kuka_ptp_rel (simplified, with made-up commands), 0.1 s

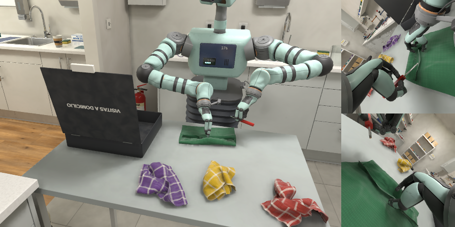R joints 72 35 -81 109 45 -90 115, 496 -3 30, 20 4 -98, 96 20 20, 14, tips 13 20 104, 13 58 105, 5 36 63. L joints 70 66 -69 122 72 -66 67, 471 133 93, 0 0 -100, -85 53 0, 3, tips 16 -27 90, 16 -48 92, 5 -38 54. Torso joints 249. Base. Camera 1502 36 598, -88 -18 -43, -20 98 1

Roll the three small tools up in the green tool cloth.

R: PTP_REL {A1 0.29, A2 -0.48, A3 -1.05, A4 -0.40, A5 -0.91, A6 0.28, A7 0.98}
L: PTP_REL {A1 -0.08, A2 -0.04, A3 -0.03, A4 -0.06, A5 -0.08, A6 0.07, A7 -0.04}
L: GRIP(0.0)
